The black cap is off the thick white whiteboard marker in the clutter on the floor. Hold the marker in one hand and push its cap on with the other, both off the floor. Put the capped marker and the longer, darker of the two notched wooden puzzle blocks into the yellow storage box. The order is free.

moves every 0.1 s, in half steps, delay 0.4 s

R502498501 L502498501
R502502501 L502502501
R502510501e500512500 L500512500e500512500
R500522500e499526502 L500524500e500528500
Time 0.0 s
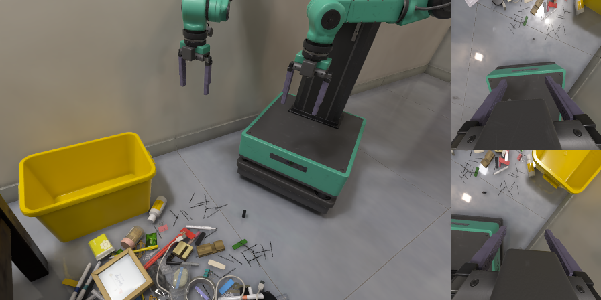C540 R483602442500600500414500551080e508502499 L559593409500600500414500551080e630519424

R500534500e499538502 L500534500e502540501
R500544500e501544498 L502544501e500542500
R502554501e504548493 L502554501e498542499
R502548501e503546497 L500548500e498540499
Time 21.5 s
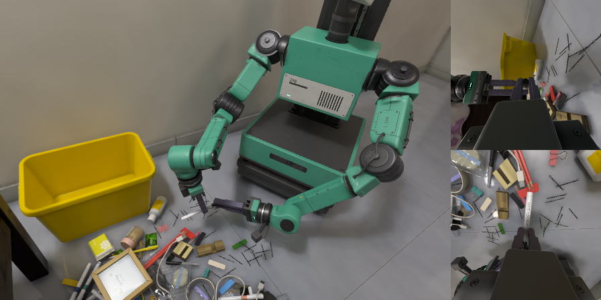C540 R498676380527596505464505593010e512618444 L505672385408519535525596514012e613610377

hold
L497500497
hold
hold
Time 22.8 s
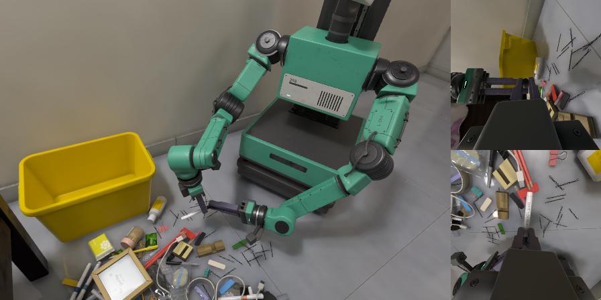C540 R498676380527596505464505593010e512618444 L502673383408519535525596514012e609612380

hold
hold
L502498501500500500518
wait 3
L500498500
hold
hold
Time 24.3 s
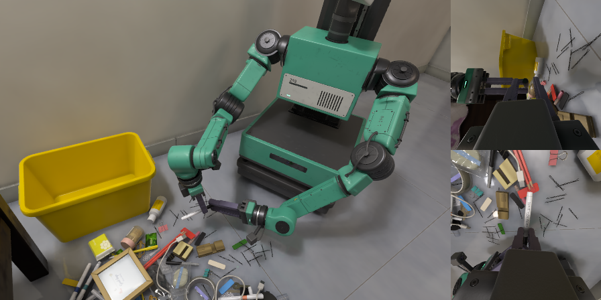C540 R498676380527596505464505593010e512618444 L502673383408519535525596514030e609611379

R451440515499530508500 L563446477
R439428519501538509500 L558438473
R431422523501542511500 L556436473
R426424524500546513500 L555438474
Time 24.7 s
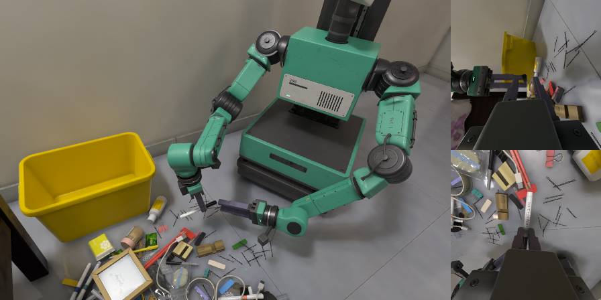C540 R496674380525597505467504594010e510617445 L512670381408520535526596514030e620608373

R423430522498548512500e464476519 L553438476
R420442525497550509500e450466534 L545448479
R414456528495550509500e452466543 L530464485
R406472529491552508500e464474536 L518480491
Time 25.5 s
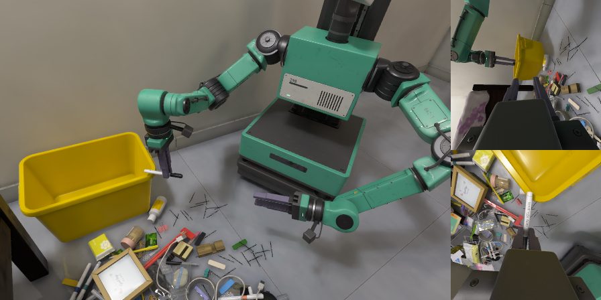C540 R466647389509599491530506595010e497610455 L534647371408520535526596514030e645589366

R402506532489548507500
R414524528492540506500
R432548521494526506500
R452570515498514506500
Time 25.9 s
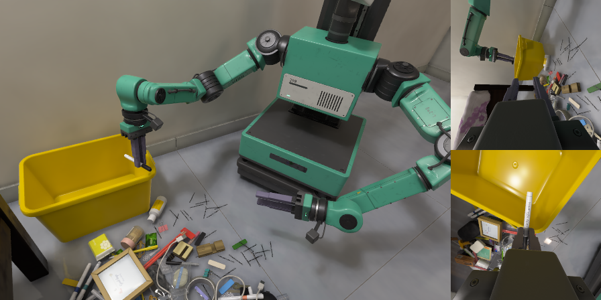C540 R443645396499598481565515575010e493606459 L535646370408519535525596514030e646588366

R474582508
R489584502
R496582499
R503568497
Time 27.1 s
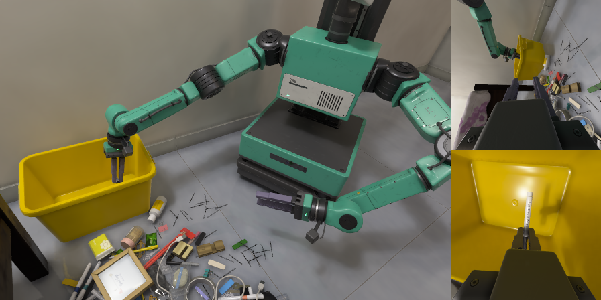C540 R421675403488597477584522549010e493596447 L535646370408519535525596514030e646588366

R502514501e501516498 L500514500e498518499
R502528501e501532498 L500530500e500534500
R502542501e500544500 L501544503e498546499
R500550500e501548503 L502552501e496550501
R500552500e501550503 L500552500e496552501
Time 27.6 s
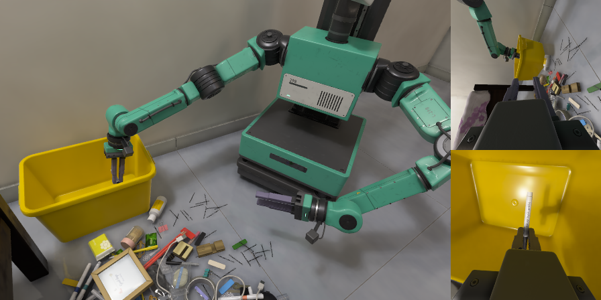C540 R421676403488597477584522549010e493597447 L535647370408519535525596513030e645589366

R500548500e501548503 L500548500e497548501
R500542500e500546500 L500542500e498546499
R500540500e500546500 L500542500e500546500
R500534500e501544498 L500536500e502542501
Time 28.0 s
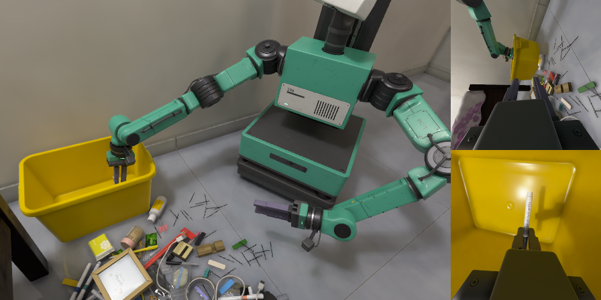C540 R421686403488597477584523549010e493605447 L535657370408519535526596514030e645597366

R500522500e501534496 L502524501e504532499
hold
hold
R502498501
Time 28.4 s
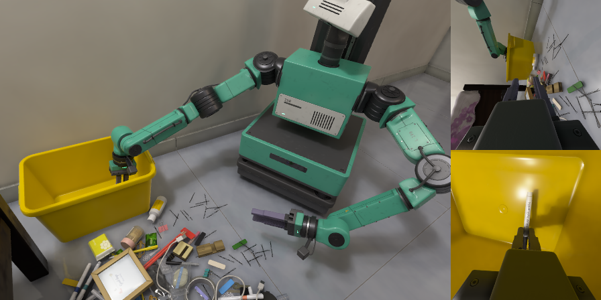C540 R421696403488597477584522549010e493615447 L535667370408519535525596514030e645608366

hold
hold
R502498501500500500513
hold
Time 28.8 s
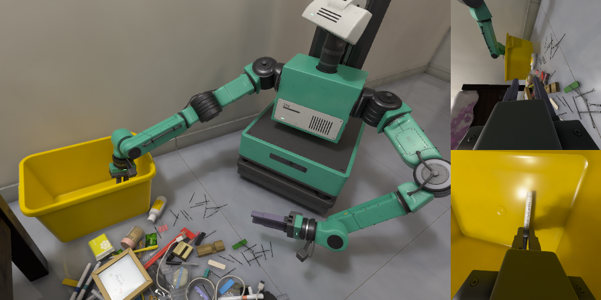C540 R421698403488597477584522549010e493619446 L535669370408519535525596514030e646612366

hold
hold
hold
hold
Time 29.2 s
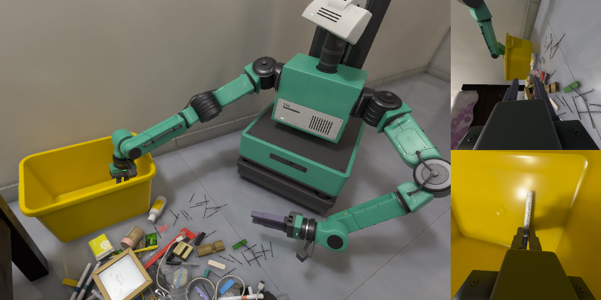C540 R421698403488597477584522550022e493619446 L535669370408519535525596514030e646612366

hold
R503492499e500514513
R503478499e499528527
R499452504e495532539
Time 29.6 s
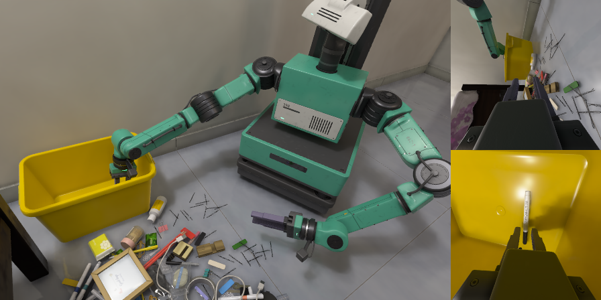C540 R421698403488597477584522550023e493619446 L535669370408519535525596514030e646612366

R499426504e493522538
R501408503
R502400501
R502396501
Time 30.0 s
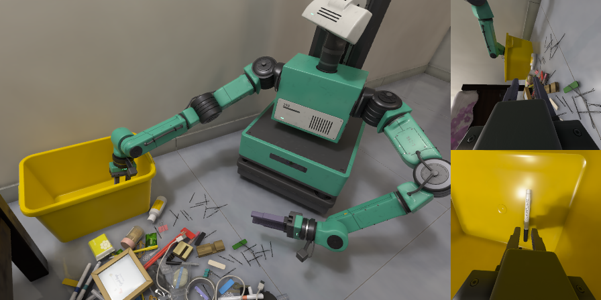C540 R421695403488597477584522550023e493622449 L535669370408519535525596514030e646612366

R506396496
R515400493e489476502
R529408484500498500529
R544424475502492501500
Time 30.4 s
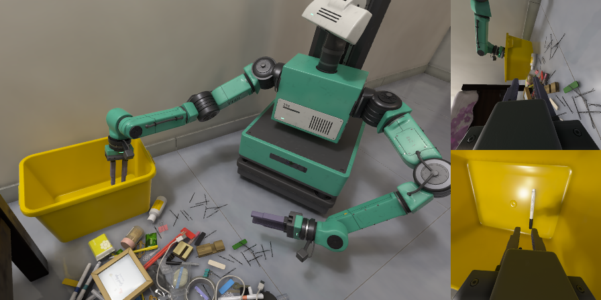C540 R421675403488597477584522549023e491625456 L535669370408519535525596514030e646612366

R558444465504482499500
R574468456508470501500
R587486449509460503500
R589496450511456504500
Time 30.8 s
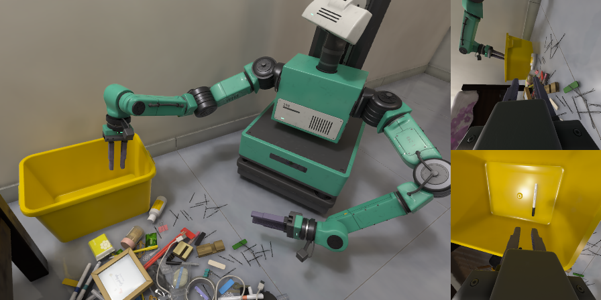C540 R425655401487596477583523550034e489621457 L535669370408519535525596514030e646612366

R590502448514454503500
R590508448512452502500e515506475
R586518451512454502500
R581534454510454501500
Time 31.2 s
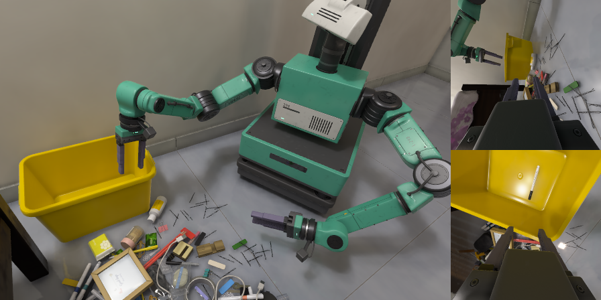C540 R442649391490598480568521570052e491622453 L535669370408519535525596514030e646612366

R579546455510454501500
R576554458508456501500
R571556459509458499500
R569560460509460499500
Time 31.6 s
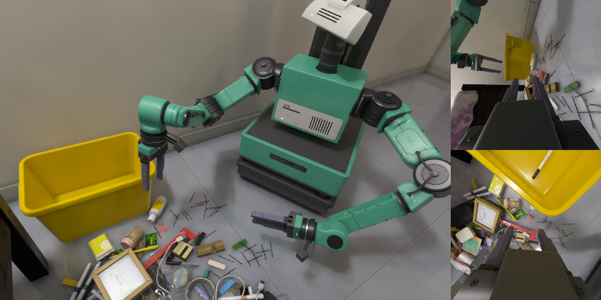C540 R460652380493599487540514591052e495624448 L535669370408519535525596514030e646612366

R569564460507462498500
R568568462505464498500
R564570462505466498500
R560568466504466499500
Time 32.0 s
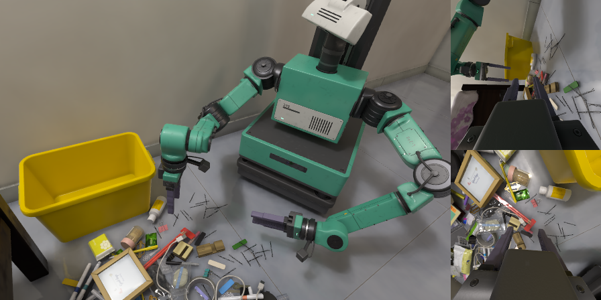C540 R476664371497600493508507599052e500628443 L535669370408519535525596514030e646612366

R555558470504470499500
R539542477503478499500
R523526487501486498500
R510510495
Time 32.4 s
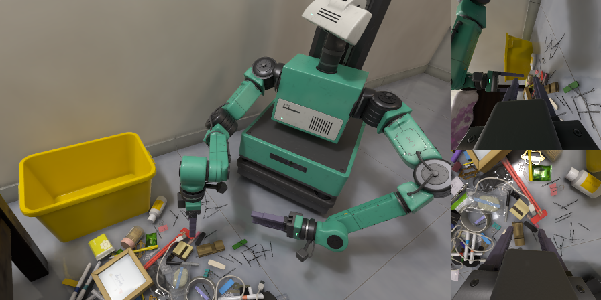C540 R491679363499600498481502598052e507630436 L535669370408519535525596514030e646612366

hold
hold
hold
R500506500500500500494
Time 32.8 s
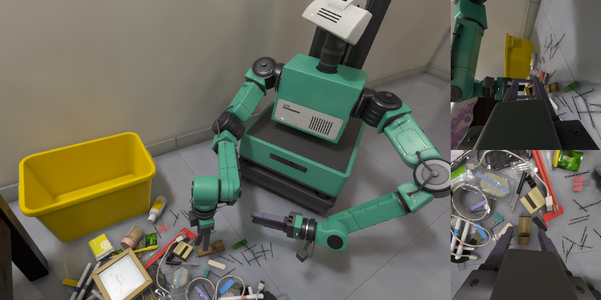C540 R498688359500600500467500594052e513629431 L535669370408519535525596514030e646612366

R500514500
R501526498
R498536499
R498540499
R500536500
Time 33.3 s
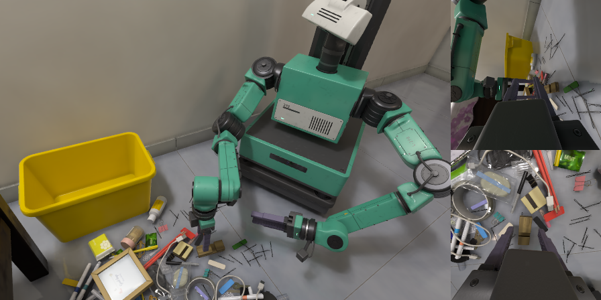C540 R498688359500600500467500594046e514629431 L535669370408519535525596514030e646612366

R500530500
R501522498
R500514500
R500508500
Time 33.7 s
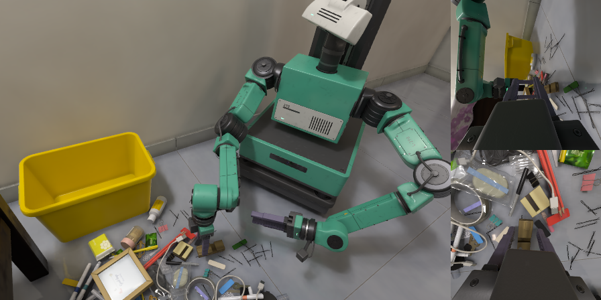C540 R498696358500600500467500594046e516630430 L535669370408519535525596514030e646612366

hold
hold
R500498500
hold
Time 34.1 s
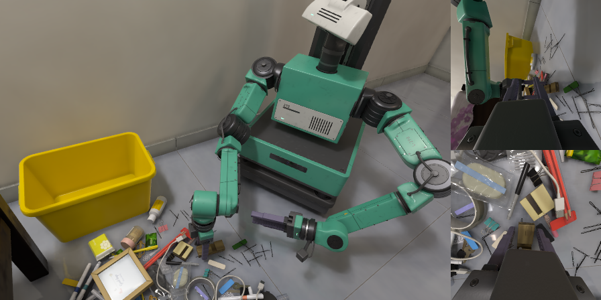C540 R498701358500600500467500594046e518630429 L535669370408519535525596514030e646612366

R500498500500500500460
R502498501500500500460
R502498501499500502460
R499498502
hold
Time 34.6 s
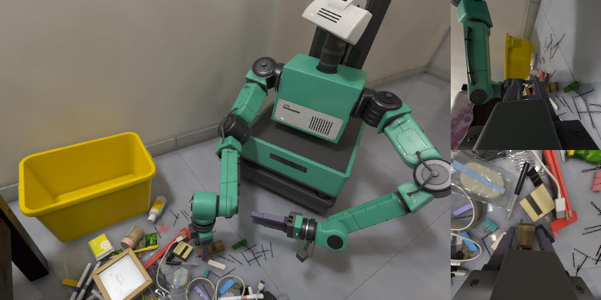C540 R498702358500600500467500594046e518630429 L535669370408519535525596514030e646612366

hold
hold
R500488500
R500474500
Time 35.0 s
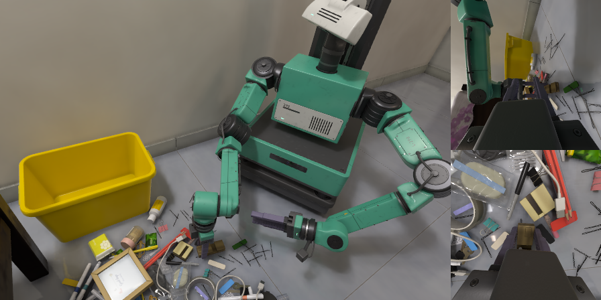C540 R498702358499600500467500594034e518630429 L535669370408519535525596514030e646612366

R494452504500502500500e477496513
R485434507497504501500
R470422515497508503500
R454420522496514505500
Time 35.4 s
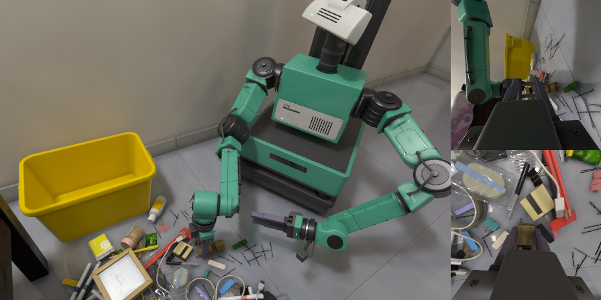C540 R498700358499600500467500594034e518630429 L535669370408519535525596514030e646612366

R443418525495516509500
R437416529495518509500
R435416531495518509500
R433416530494518511500
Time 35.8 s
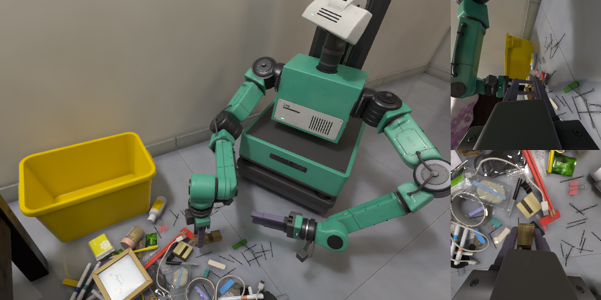C540 R493686360497600498471501596034e511630433 L535669370408519535525596514030e646612366

R430418531494518511500
R430420531492520510500
R428422531490520509500
R428424532490520509500e471470518
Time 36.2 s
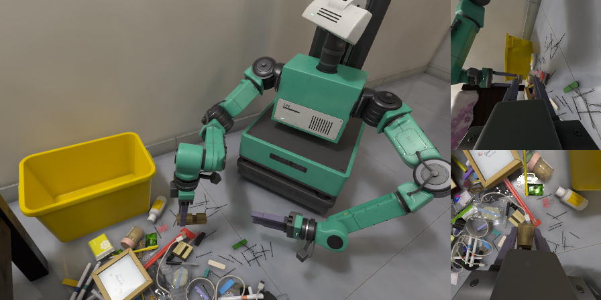C540 R479668367490599494484504599034e504628439 L535669370408519535525596514030e646612366

R423432535490520509500e472470520
R420444536490520509500e476474521
R413464538489520509500
R408482540486520510500
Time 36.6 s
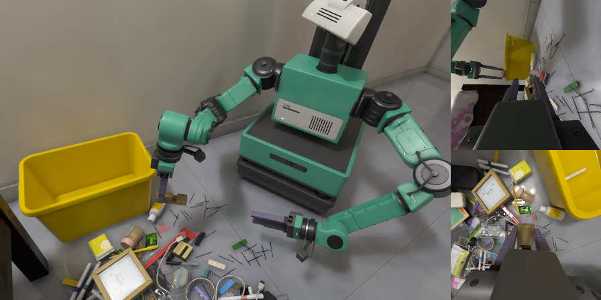C540 R464651373482598489498510599034e498624443 L535669370408519535525596514030e646612366

R403494543486520510500
R400496546485522512500
R398496545485522512500
R398498545486522510500
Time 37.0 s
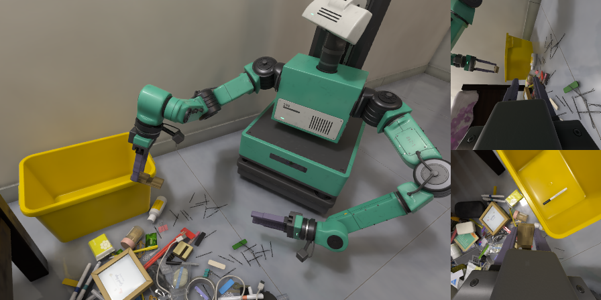C540 R446641381474595485512519597034e492618448 L535669370408519535525596514030e646612366

R405510542487518508500
R418528537489514509500
R440554528494510506500
R463576517
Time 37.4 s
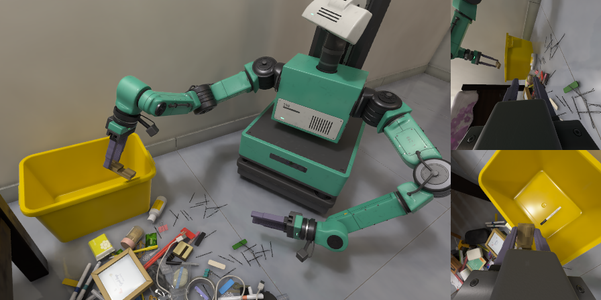C540 R424641391464591480526530592034e489617454 L535669370408519535525596514030e646612366

R480590508
R493592502499500502500e508528509
R500590500
R502586501
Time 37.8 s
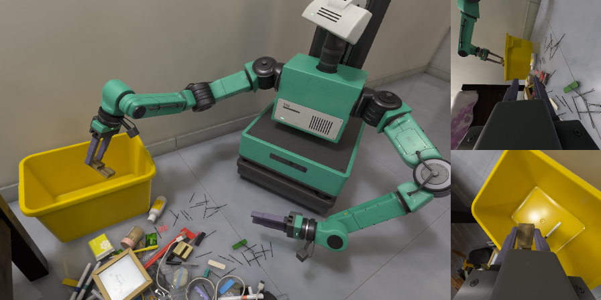C540 R408649398459588478533537587034e487616457 L535669370408519535525596514030e646612366

R503584499
R502578501
R502560501
R501538498
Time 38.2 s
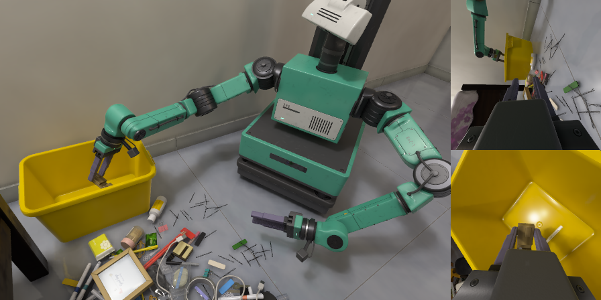C540 R406669399458588478533537587034e489621458 L535669370408519535525596514030e646612366

R500516500
hold
hold
hold
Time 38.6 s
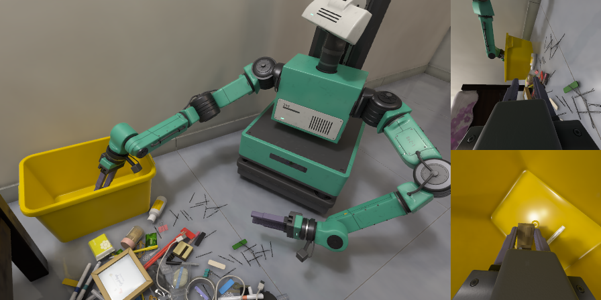C540 R406685399458588478533537587034e492625455 L535669370408519535525596514030e646612366

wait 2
R503496499
hold
R500496500
hold
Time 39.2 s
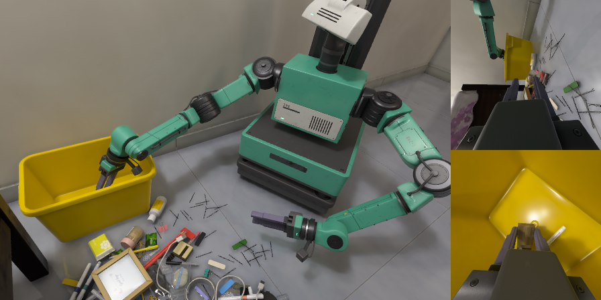C540 R406686399458588478533537587034e492625453 L535669370408519535525596514030e646612366

hold
hold
R499500504499502502500
R494506506501504503500
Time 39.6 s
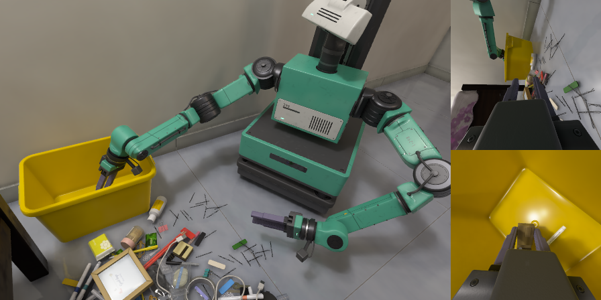C540 R406686399458588478533537587034e492625453 L535669370408519535525596514030e646612366

R489512509501506503500
R489518507501506504500
R494526504501506504500e508486469
R492518506501504504500e510478465
R492504506501504504500e503484480
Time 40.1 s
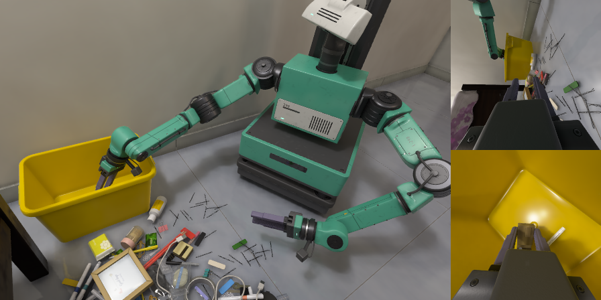C540 R405687400457588479534537586034e493625453 L535669370408519535525596514030e646612366

R496502505e499496497
R501504503500500500500e497500501
Re497500503
L500498500
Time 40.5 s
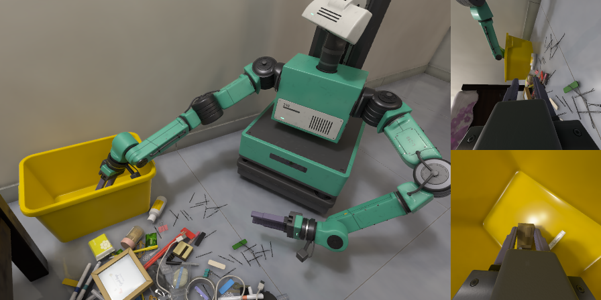C540 R403692401453586481536538585034e494621446 L535669370408519535525596514030e646612366

hold
hold
hold
R502496501500500500512
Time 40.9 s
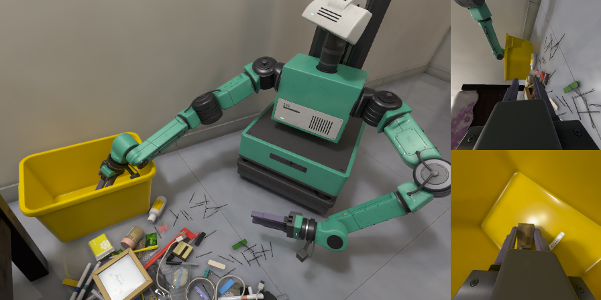C540 R403693401453586482537538585034e494620446 L535669370408519535525596514030e646612366

hold
hold
hold
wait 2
R503494497
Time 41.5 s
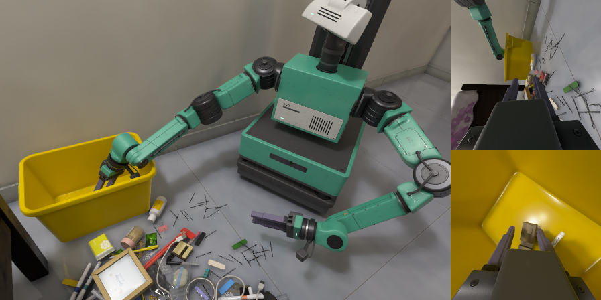C540 R403692401453587482537538585046e494620446 L535669370408519535525596514030e646612366

R503488497e503506499
R503472499e498520518
R499444508e488528542
R495412509e484516547
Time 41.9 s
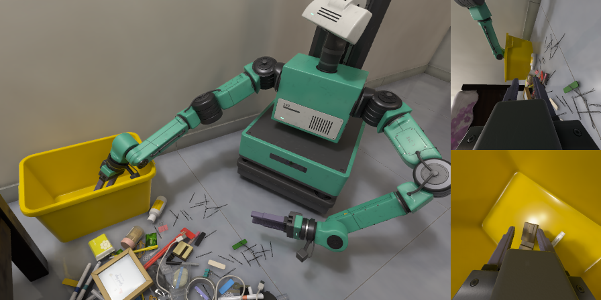C540 R403692401453587482537538585046e494620446 L535669370408519535525596514030e646612366

R499398504e482498534
R502394501e483484519
R500390500e485474507
R500392500500500500524e485468499
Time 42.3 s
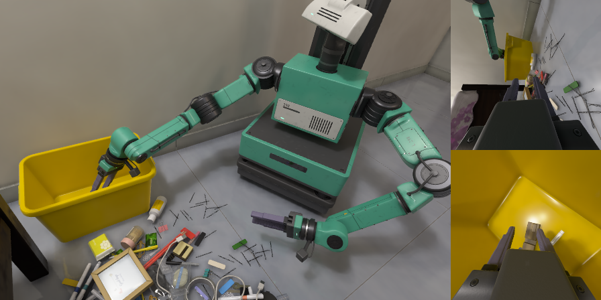C540 R403684401453587482537538585046e493624450 L535669370408519535525596514030e646612366

R502398501
R503416499
R500442500
R500468500
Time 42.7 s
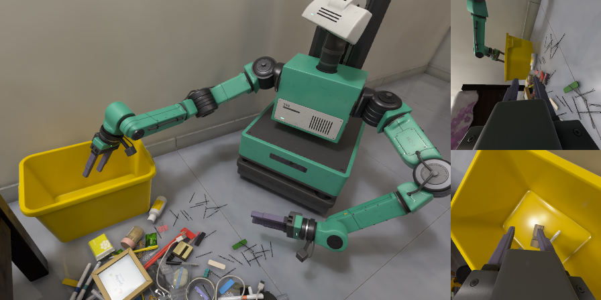C540 R403661401453586482537538585046e490621456 L535669370408519535525596514030e646612366

R502486501
hold
hold
R500498500
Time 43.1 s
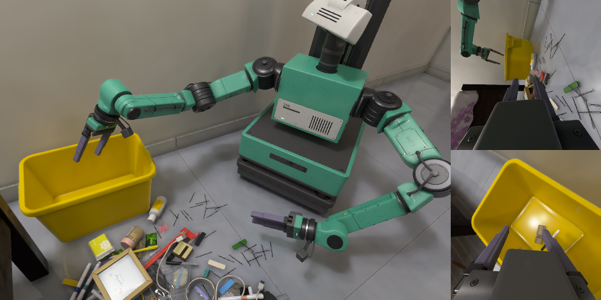C540 R403645401453586482537538585070e488615455 L535669370408519535525596514030e646612366

hold
hold
hold
hold
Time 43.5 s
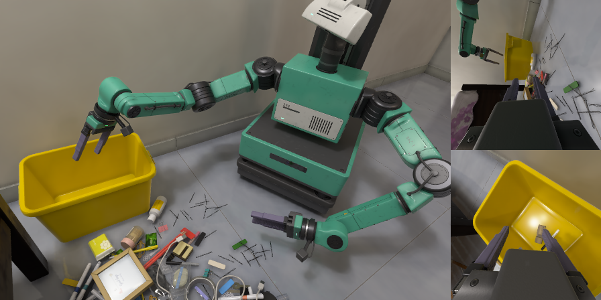C540 R403645401453586482537538585070e488614455 L535669370408519535525596514030e646612366

hold
hold
hold
hold
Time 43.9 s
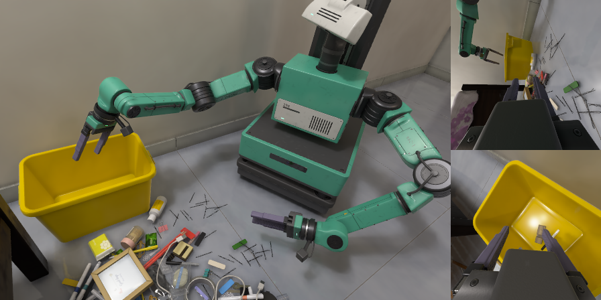C540 R403645401453586482537538585070e488614455 L535669370408519535525596514030e646612366

done
